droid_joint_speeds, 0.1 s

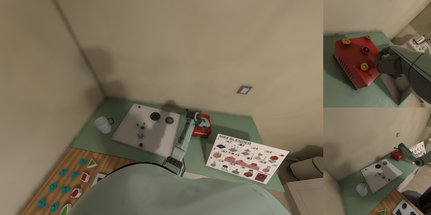R joints 55 20 85 -28 -81 50, 358 -544 141, 0 0 -100, -28 -96 0, 0, tips 42 93 114, 36 128 146, 7 48 77, -13 45 71. Torso joints 826. Base. Head -29 49. Camera 100 -35 952, 57 -31 -76, -48 -88 0

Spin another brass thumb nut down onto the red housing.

[0.27, -0.04, 0.08, 0.10, 0.09, -0.25, 1.00, 0.000, 0.000, 0.000, 0.000, 0.000, 0.000, 0.000, 0.000, 0.000, 0.000, 0.000, 0.000, 0.000, 0.000, 0.000, 0.00, 0.00, 0.00]
